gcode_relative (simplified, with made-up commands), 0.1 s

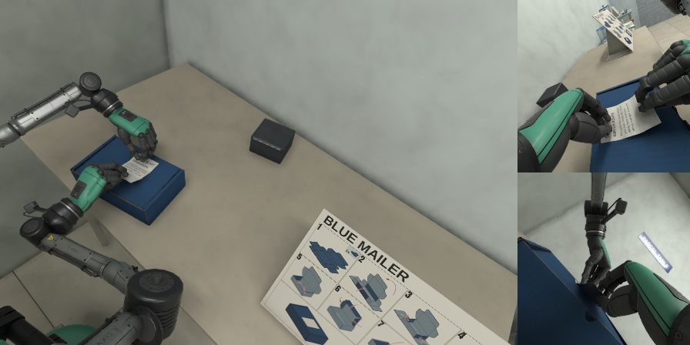R 505 90 103, 83 -21 -51, 55 17 82, 0, tips 15 40 124, 23 55 125, 5 52 125, -10 43 56, -22 42 51. L 590 102 94, -17 -24 -96, -24 95 -20, 3, tips 15 -38 125, 21 -56 125, 4 -56 126, -12 -56 122, -28 -59 109. Base. Camera 185 -399 775, 61 21 -76, 47 -88 13

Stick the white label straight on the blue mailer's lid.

T1 G91 G1 X0.0 Y0.0 Z0.0 A0.0 B0.0 C0.0 S5.9
T1 M100 (thumb) -0.4 -2.4 0.0
T1 M100 (index) -0.1 1.9 0.0
T1 M100 (middle) 0.0 2.9 0.0
T2 G91 G1 X0.0 Y0.0 Z0.0 A0.0 B0.0 C0.0 S5.7
